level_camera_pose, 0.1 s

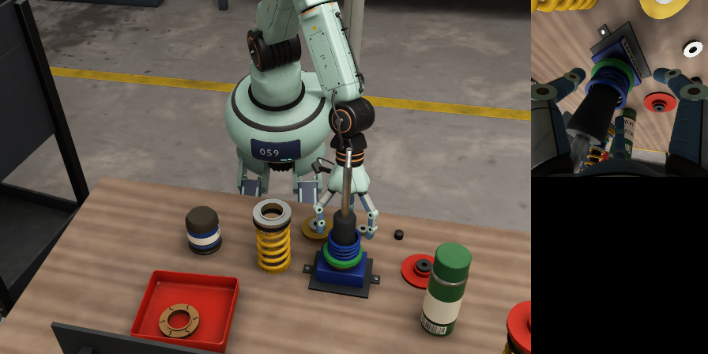R 141 961 946, -3 95 -31, 96 12 26, 105, tips 0 -61 147, 53 30 146, -53 30 146. Base. Camera 1097, -3 65 76, 100 4 0
R535740487497595469596512526105t500500500i500500500m500500500 B500500500

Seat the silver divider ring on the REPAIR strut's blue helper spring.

R536733494495595469596513524116t500495500i505503500m495503500
